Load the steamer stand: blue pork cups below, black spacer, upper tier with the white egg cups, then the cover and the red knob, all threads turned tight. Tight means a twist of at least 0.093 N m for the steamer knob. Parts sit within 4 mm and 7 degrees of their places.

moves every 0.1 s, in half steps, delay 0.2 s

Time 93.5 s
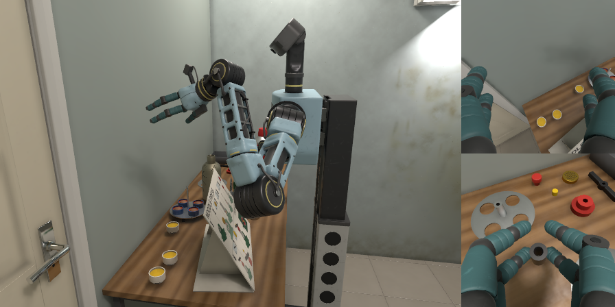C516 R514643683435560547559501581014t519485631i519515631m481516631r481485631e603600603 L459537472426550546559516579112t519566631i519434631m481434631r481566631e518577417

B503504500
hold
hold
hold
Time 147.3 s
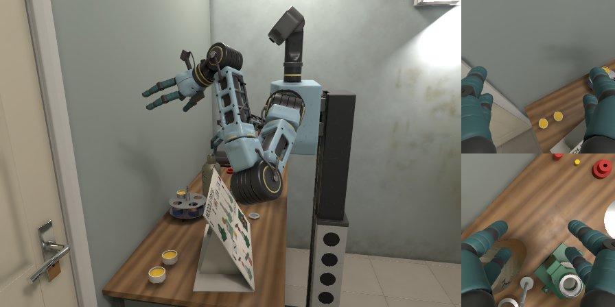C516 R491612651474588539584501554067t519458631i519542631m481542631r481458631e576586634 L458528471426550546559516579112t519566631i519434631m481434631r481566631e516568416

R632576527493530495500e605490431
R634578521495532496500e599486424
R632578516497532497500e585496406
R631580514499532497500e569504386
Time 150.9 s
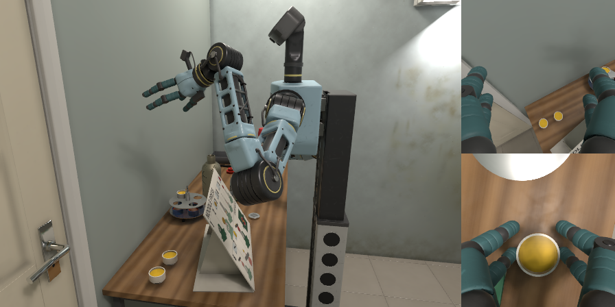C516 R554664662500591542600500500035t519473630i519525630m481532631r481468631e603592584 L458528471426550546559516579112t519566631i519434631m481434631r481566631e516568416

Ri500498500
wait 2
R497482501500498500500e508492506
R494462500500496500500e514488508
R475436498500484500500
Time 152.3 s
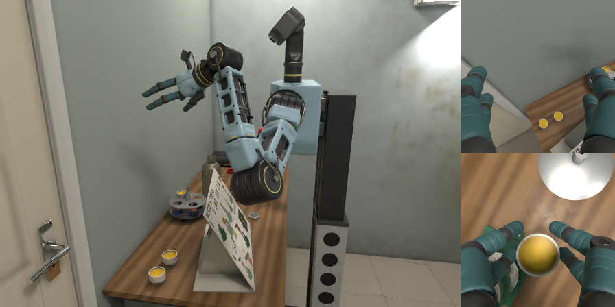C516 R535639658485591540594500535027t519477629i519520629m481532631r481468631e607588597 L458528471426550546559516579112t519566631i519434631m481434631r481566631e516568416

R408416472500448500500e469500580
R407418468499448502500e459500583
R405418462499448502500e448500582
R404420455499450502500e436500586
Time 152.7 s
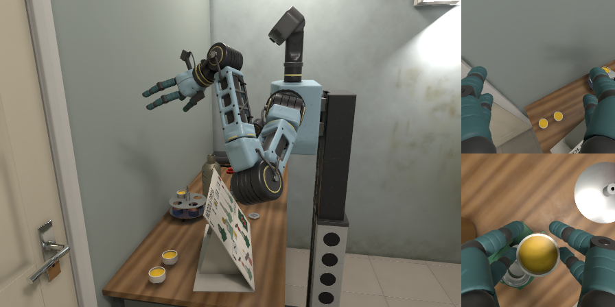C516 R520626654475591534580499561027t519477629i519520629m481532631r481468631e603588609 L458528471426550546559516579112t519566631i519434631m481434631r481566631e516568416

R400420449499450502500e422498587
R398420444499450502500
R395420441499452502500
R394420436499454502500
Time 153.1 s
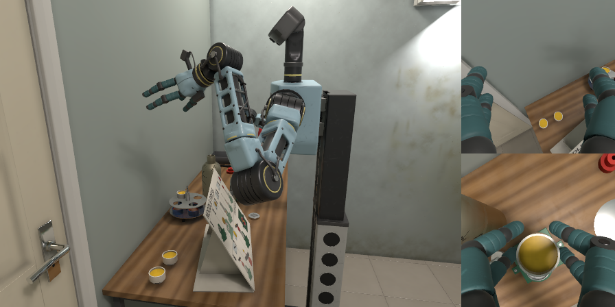C516 R504613647466591525560500580027t519477629i519520629m481532631r481468631e592588623 L458528471426550545559516579112t519566631i519434631m481434631r481566631e516568416

R395424434500454500500
R394436427500454500500
R394452421497452501500
R394476412497450501500
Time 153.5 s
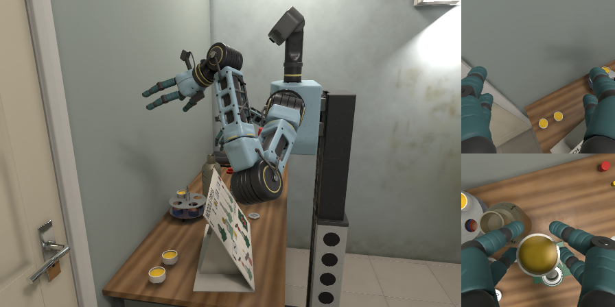C516 R486601636461591516537499593027t519477629i519520629m481532631r481468631e573585636 L458528471426550545559516579112t519566631i519434631m481434631r481566631e516568416

R399500404497448501500
R404524399499450502500
R411542396498450504500
R416558395498452504500
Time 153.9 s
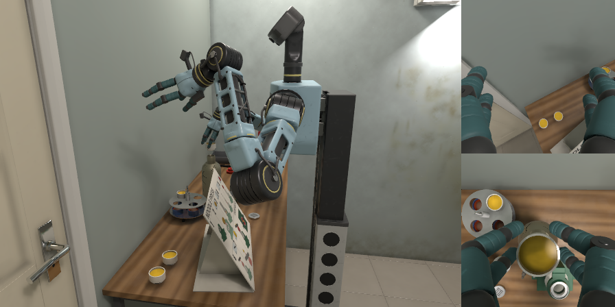C516 R471597624459591506514500599027t519477629i519520629m481532631r481468631e559583639 L457528471426550545559516579112t519566631i519434631m481434631r481566631e516568416

R424570397498452504500
R429580396497454501500
R434586399499456502500
R438590400498458504500
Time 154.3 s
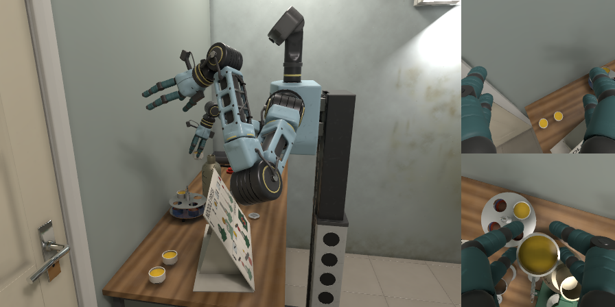C516 R456607606459591494484500599027t519477629i519520629m481532631r481468631e544587632 L457528471426550545559516579112t519566631i519434631m481434631r481566631e516568416

R441594402498460504500
R447596404498460504500
R451592410499462502500
R459582422499468502500
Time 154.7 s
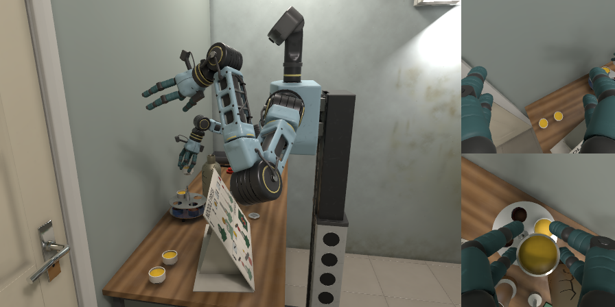C516 R445622590462591484461500592027t519477629i519520629m481532631r481468631e536590623 L457528471426550545559516579112t519566631i519434631m481434631r481566631e516568416

R468568437499474502500
R480544459
hold
hold
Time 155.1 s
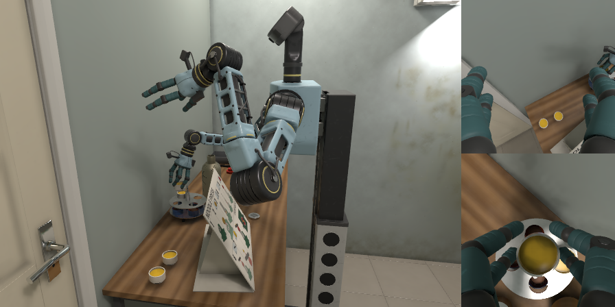C516 R438634578465591477446500584027t519477629i519520629m481532631r481468631e530591615 L457528471426550545559516579112t519566631i519434631m481434631r481566631e516568416

hold
hold
hold
hold
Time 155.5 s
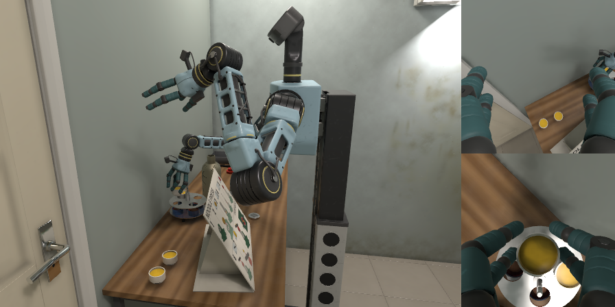C516 R438636576465591476444500583027t519477629i519520629m481532631r481468631e529591614 L457528471426550546559516579112t519566631i519434631m481434631r481566631e516568416

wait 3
R502514501
R500528500
R500540500
R502542501
R502536501
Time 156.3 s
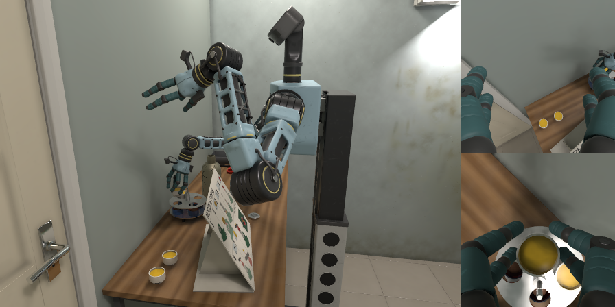C516 R437639576465591476444500583027t519477629i519520629m481532631r481468631e529592613 L458528471426550546559516579112t519566631i519434631m481434631r481566631e516568416

R504528502
R504516502
R504508502
hold
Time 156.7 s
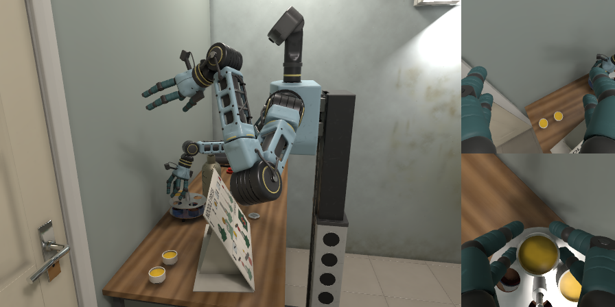C516 R437645576465591476444500583027t519477629i519520629m481532631r481468631e530592612 L457528471426550546559516579112t519566631i519434631m481434631r481566631e516568416

hold
hold
R499502502
R499508502
R499512502
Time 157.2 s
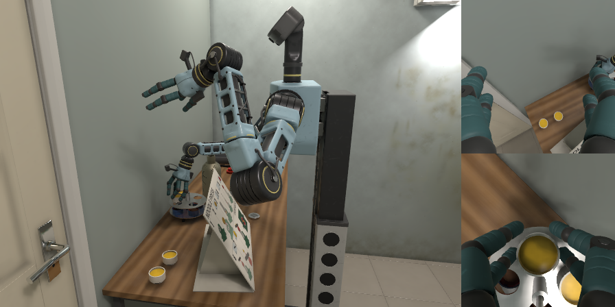C516 R437646576465591476444500583027t519477629i519520629m481532631r481468631e530592612 L457528471426550546559516579112t519566631i519434631m481434631r481566631e516568416

R502512501
hold
hold
hold
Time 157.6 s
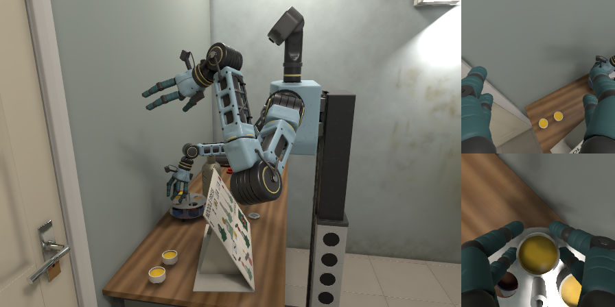C516 R437648576465591476444500583027t519477629i519520629m481532631r481468631e530593611 L457528471426550546559516579112t519566631i519434631m481434631r481566631e516568416

hold
R502504501
R502506501
R502508501
R504508502t500499500
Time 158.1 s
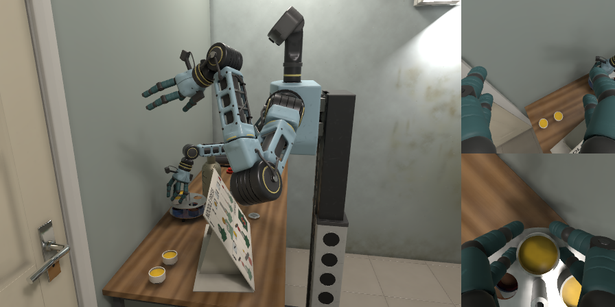C516 R437648576465591476444500583027t519477629i519520629m481532631r481468631e530593611 L457528471426550546559516579112t519566631i519434631m481434631r481566631e516568416

Rt500495501i500505501m500493499r500507499
Rt500487501i500515502m500503500r500498500
Rt500483501i500521502m500509500r500491500
Rm500510500r500490500
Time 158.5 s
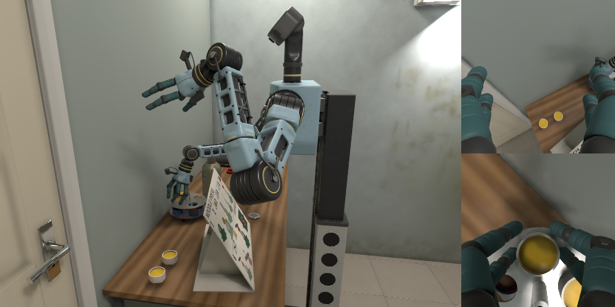C516 R437650576465591476444500583037t519471630i519524630m481533631r481467631e530593611 L457528471426550546559516579112t519566631i519434631m481434631r481566631e516568416

Rm500509500
Ri500505500m500504500r500496500
hold
hold
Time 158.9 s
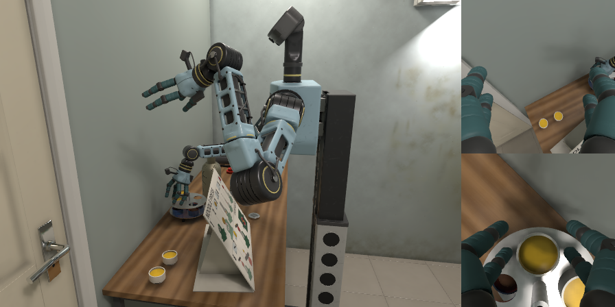C516 R437650576465591476444500583066t519459631i519541631m481542631r481458631e530593611 L457528471426550546559516579112t519566631i519434631m481434631r481566631e516568416

hold
R502494501e494490504 L504494502
R502480501e494476504 L504480502e500482500
R501462503e495460502 L504462502e500464500
R501446503e497448501 L504446502e499446497
R504440502e497444501 L504438502e499438497
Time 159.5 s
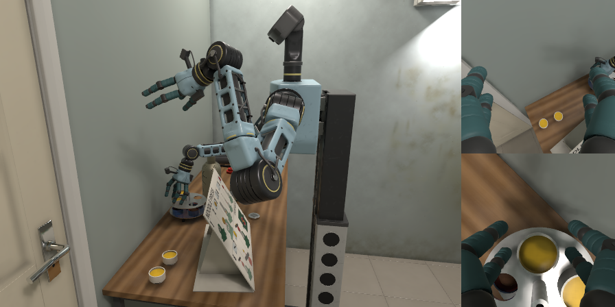C516 R437647576465591476444500583067t519459631i519542631m481542631r481458631e530590612 L457526471426550546559516579112t519566631i519434631m481434631r481566631e516566416

R504442502e498442499 L504442502e501442498
R502456501e497450497 L503454503e501456503
R502474501
hold
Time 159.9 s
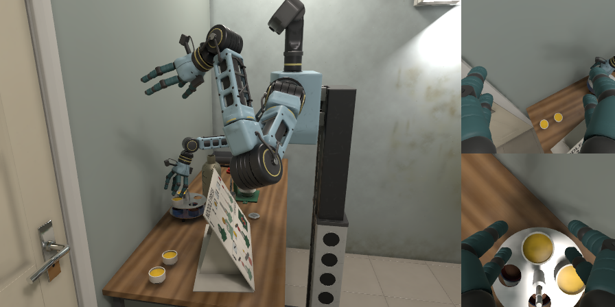C516 R437638576465591476444500583067t519459631i519542631m481542631r481458631e530581612 L458516471426550545559516579112t519566631i519434631m481434631r481566631e516556416

hold
hold
hold
R506478502
R509460504499504502500
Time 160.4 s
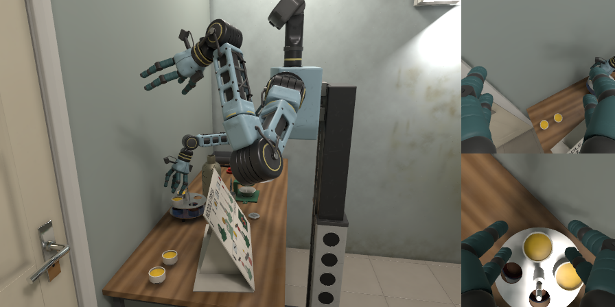C516 R437637576465591476444500583067t519459631i519542631m481542631r481458631e530579612 L457515471426550546559516579112t519566631i519434631m481434631r481566631e516555416

R518450508496514505500
R530452512494524508500
R541458515492534514500 L504498502
R550464516491540516500
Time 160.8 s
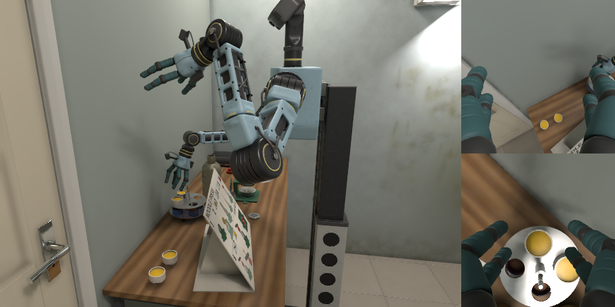C516 R439630577462589477449500586067t519459631i519542631m481542631r481458631e533580614 L457515471426550546559516579112t519566631i519434631m481434631r481566631e516555416

R553464518492544518500
R556464517492546518500
R555460519494548519500
R555458519496548520500
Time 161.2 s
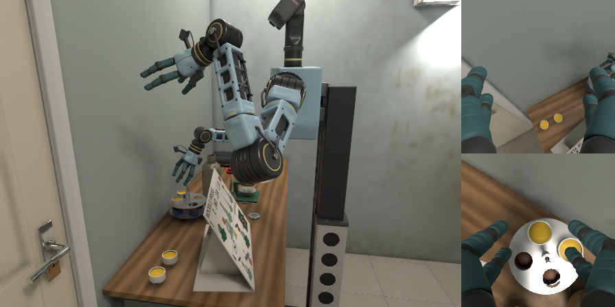C516 R447624579449584484470500595067t519459631i519542631m481542631r481458631e546584617 L458515471426550546559516579112t519566631i519434631m481434631r481566631e516555416

R555458519498548521500
R555456519499546519500
R553456518500546520500e563512479
R553454518502548520500e559512473
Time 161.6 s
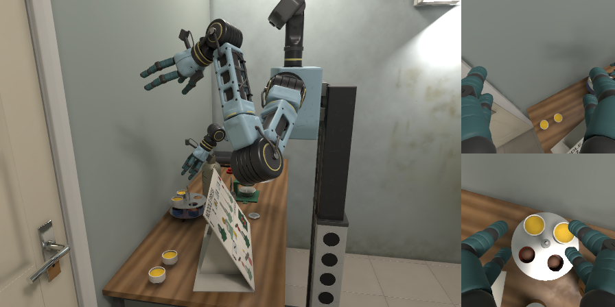C516 R455618582437578497496500600067t519458631i519542631m481542631r481458631e558587616 L457515471426550546559516579112t519566631i519434631m481434631r481566631e516555416

R554454516502548520500
R554454516504548521500
R554454516505548519500
R553454518508548518500
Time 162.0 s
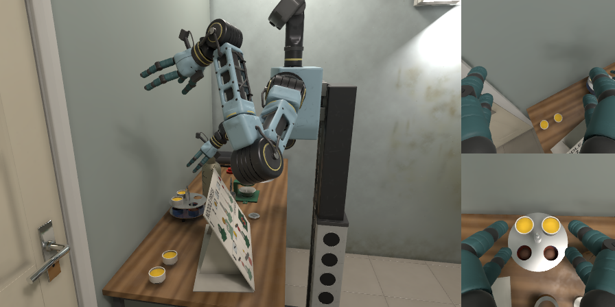C516 R463610585431571515521501598067t519458631i519542631m481542631r481458631e568588611 L457515471426550546559516579112t519566631i519434631m481434631r481566631e516555416

R551456517508548518500e532508455
R550458516510546517500
R544464514509540515500
R537470511508532512500
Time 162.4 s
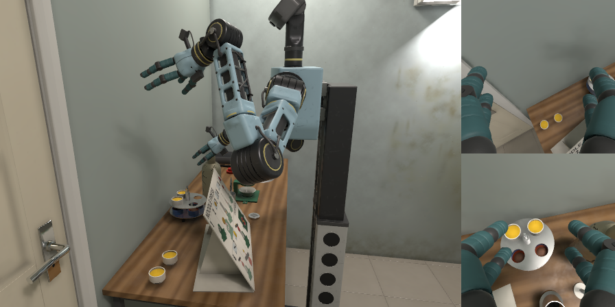C516 R471603589430563535546501589067t519458631i519542631m481542631r481458631e574590604 L457515471426550546559516579112t519566631i519434631m481434631r481566631e516555416

R523480507
R513490505503510503500
hold
hold
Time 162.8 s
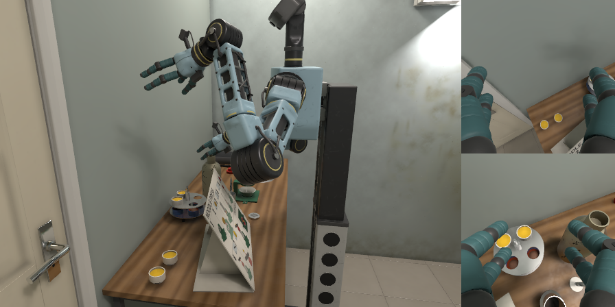C516 R476599590433558547558500582067t519458631i519542631m481542631r481458631e576590600 L457515471426550546559516579112t519566631i519434631m481434631r481566631e516555416

R502500501
hold
L497504503500502500500
L470530509502510494500e509514504
L422584520507522488500e521532511
L374670527510532480500e542552518
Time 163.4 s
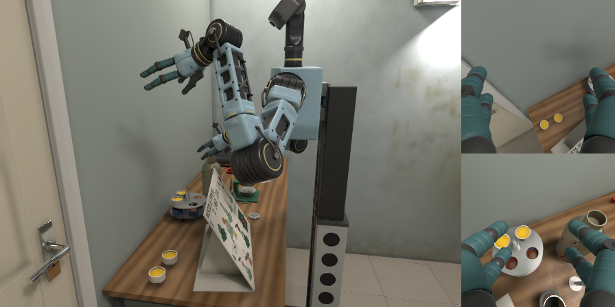C516 R476599590433558547558500581067t519458631i519542631m481542631r481458631e576590600 L457516471426550546560516579112t519566631i519434631m481434631r481566631e517556416

L351768529510532476500e561568526
L374848521506524476500e577570528
L430870512498516480500e582562526
L485814505494508484500e574544520
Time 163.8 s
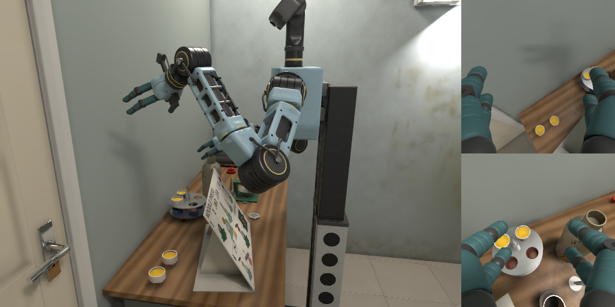C516 R476599590433558547558500582067t519458631i519542631m481542631r481458631e576590600 L438543476441554560573504568112t519566631i519434631m481434631r481566631e524565419

L513702501490504492500
L517598501493500495500
hold
hold
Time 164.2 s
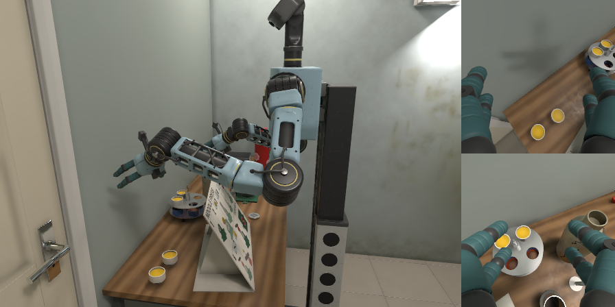C516 R476599590433558547558500582067t519458631i519542631m481542631r481458631e576590600 L433589476449560562577500564112t519566631i519434631m481434631r481566631e533570422

hold
hold
hold
hold
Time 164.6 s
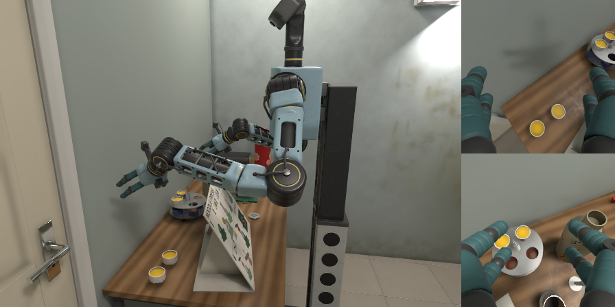C516 R476599590433558547558500581067t519458631i519542631m481542631r481458631e576590600 L433592476450561561577500564112t519566631i519434631m481434631r481566631e533570422

L506496502
L506496502
hold
hold
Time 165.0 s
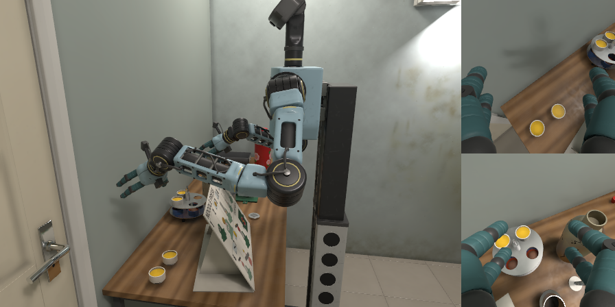C516 R476599590433558547558500582067t519458631i519542631m481542631r481458631e576590600 L433592476450561561577500564112t519566631i519434631m481434631r481566631e534570422

hold
L508518490501502503500t500488500i500512500m500512500r500488500
L512540477501504503500
L516570461503506503500t500489500i500511500m500511500r500489500
L519590454501506503500t500489499i500510499m500510499r500490499
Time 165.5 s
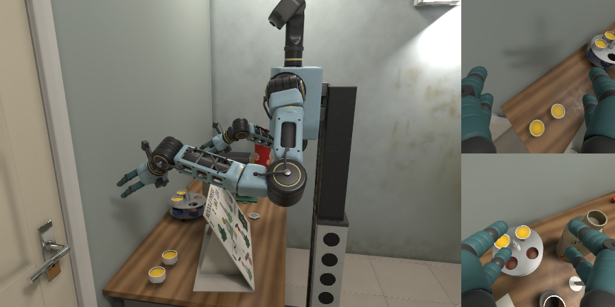C516 R476599590433558547558500581067t519458631i519542631m481542631r481458631e576590600 L434593476450561561577500564104t519560632i519439632m481439632r481561632e535571422

L520608457498504499500t500489500i500511500m500511500r500489500
L522618464494502498500t500490500i500511500m500511500r500489500
L523624477495500496500t500494500i500510500m500510500r500490500
L523626486t500498500i500503500m500503500r500497500
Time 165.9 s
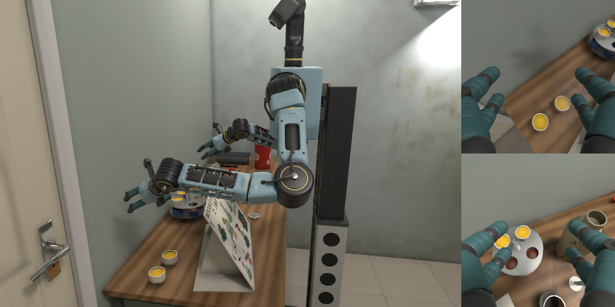C516 R476599590433558547558500582067t519458631i519542631m481542631r481458631e576590600 L436608469451560563579500561077t519546631i519452631m481452631r481548631e540574425

L523628492498498499500t500493500i500510500m500510500r500490500
L522628494498496499500t500500499i500500499m500500499r500501500
L521624496499494502500t500501500i500499500m500499500r500501500
L522620499
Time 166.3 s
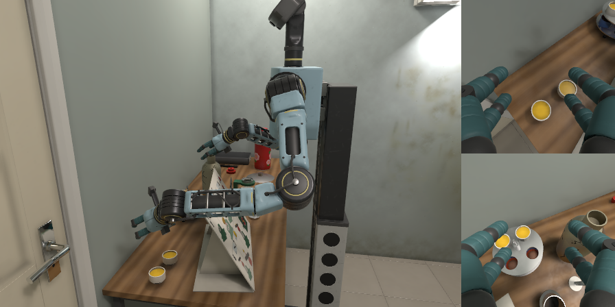C516 R476599590433558547558500582067t519458631i519542631m481542631r481458631e576590600 L439628466452561562579500561062t519539631i519461631m481461631r481539631e541579430

L520602500
L515582500500498500500
L511552500
hold
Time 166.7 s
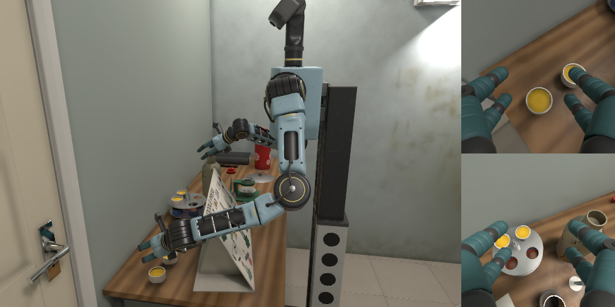C516 R476599590433558547558500582067t519458631i519542631m481542631r481458631e576590600 L442645465450561562578500563067t519542631i519459631m481459631r481541631e540583436

L504508502498498499500
hold
hold
hold
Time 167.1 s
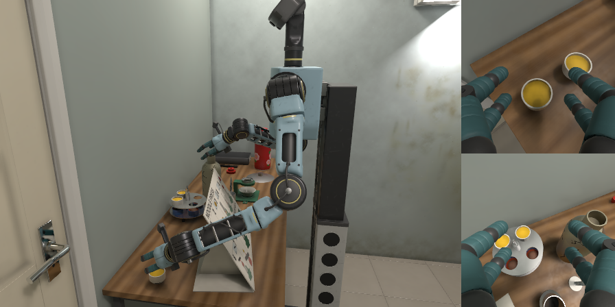C516 R476599590433558547558500581067t519458631i519542631m481542631r481458631e576590600 L443652465450561561577500564068t519542631i519458631m481458631r481542631e539584439

L492510508
L484524517
L480540522
L483548521
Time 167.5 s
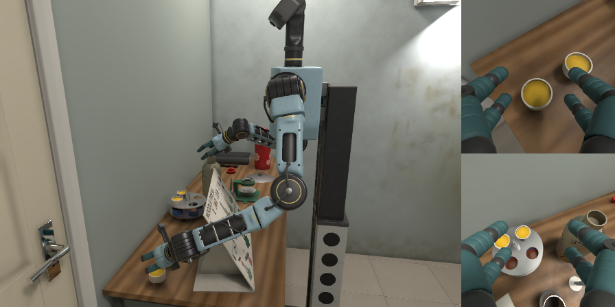C516 R476599590433558547558500581067t519458631i519542631m481542631r481458631e576590600 L442653466449561561577500564068t519542631i519458631m481458631r481542631e537585440

L490546513
L495538507t500494500i500505500m500505500r500495500
L501524503t500488500i500511500m500511500r500489500
L502514501t500488500i500512500m500512500r500488500
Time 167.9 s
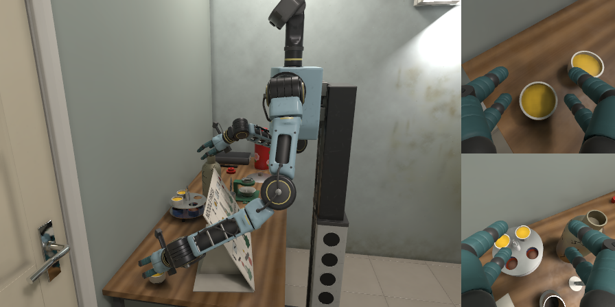C516 R476599590433558547558500582067t519458631i519542631m481542631r481458631e576590600 L440660469450561561577500564068t519542631i519458631m481458631r481542631e531586445

Lt500489500i500512500m500512500r500488500
Lt500499499i500503499m500503499r500497499
Lt500498499i500505498m500507498r500492498
Lt500496498i500508497m500512497r500487497
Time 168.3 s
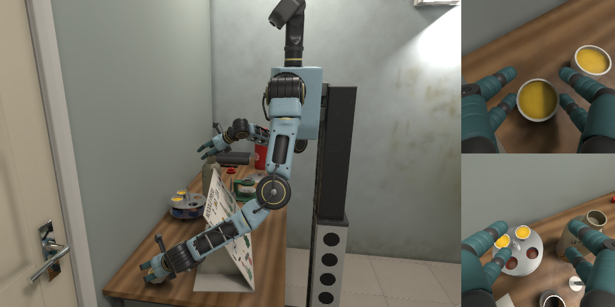C516 R476599590433558547558500581067t519458631i519542631m481542631r481458631e576590600 L439663469449561561577500564042t519528631i519471631m481467632r481533632e530587446

hold
Li500506499m500512498
hold
hold
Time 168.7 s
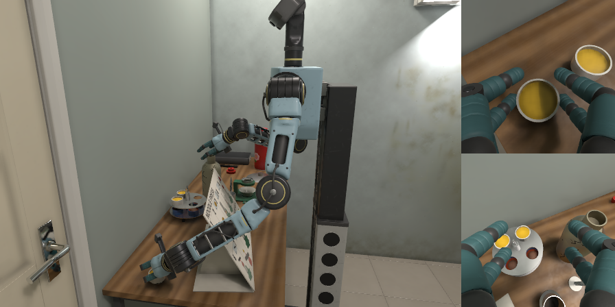C516 R476599590433558547558500581067t519458631i519542631m481542631r481458631e576590600 L439663469449561561577500564030t519524629i519479629m481468631r481532631e530587446

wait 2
L503476499500502500500
L502448496500504500500
L502414486500514500500
L503390477500524500500
L502374470499530502500
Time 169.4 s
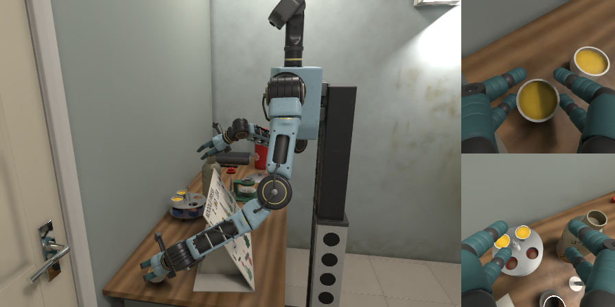C516 R476599590433558547558500581067t519458631i519542631m481542631r481458631e576590600 L439659468450561561578500563029t519524629i519479629m481468631r481532631e533586443

L501366472502534501500
L499364476502532501500
L500362480502532501500e484452439
L499360482500530500500
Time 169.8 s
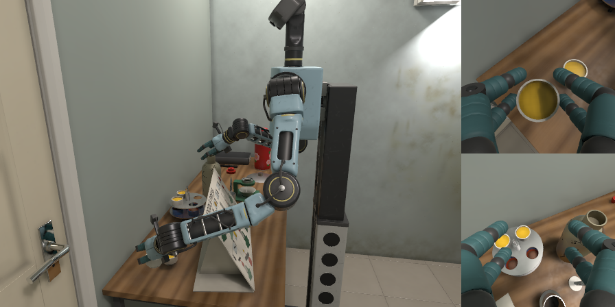C516 R476599590433558547558500581067t519458631i519542631m481542631r481458631e576590600 L440639464460562568586500550029t519524629i519479629m481468631r481532631e533579432

L500358485500530500500
L501358483502530501500
L501360483502532501500
L500360480502532501500
